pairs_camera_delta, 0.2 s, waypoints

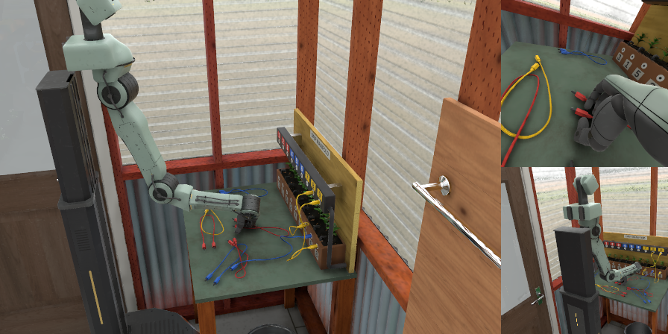R -45 267 1969, -30 80 53, 33 -43 84, 10, tips 22 35 128, 23 77 130, 8 52 89, -14 48 80. Base. Camera 1121, -2 -89 -45

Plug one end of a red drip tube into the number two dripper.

position x=-2 y=-2 z=+0 rotation rx=+0.1 ry=+0.0 rz=+0.1 grip=-6 thumb thumb_x=+0 thumb_y=+4 thumb_z=+0 index index_x=+0 index_y=-5 index_z=+0 middle middle_x=+0 middle_y=+0 middle_z=+0 ring ring_x=+0 ring_y=+0 ring_z=+0 | base forward=+0 left=+0 turn_left=+0.0
